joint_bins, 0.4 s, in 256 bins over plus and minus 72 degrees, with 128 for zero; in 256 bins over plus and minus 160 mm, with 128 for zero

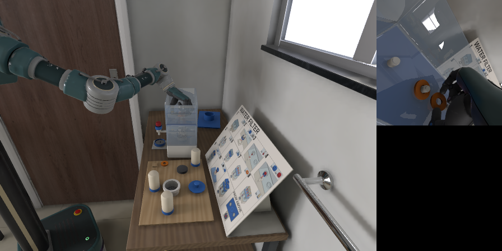R joints 56 36 -57 72 20 -92 60, 640 -330 189, -22 -26 -94, 76 -65 0, 16, tips 17 25 107, 17 68 109, 6 44 67, -10 41 60, -21 40 55. Torso joints 794. Base. Camera 138 -1043 628, 53 70 -49, 80 -60 0

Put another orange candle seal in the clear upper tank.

128 128 128 127 128 129 128 33 128 128 128 128 128 128 128 128 128 128 128 128 128 128 128 128 128 128 128
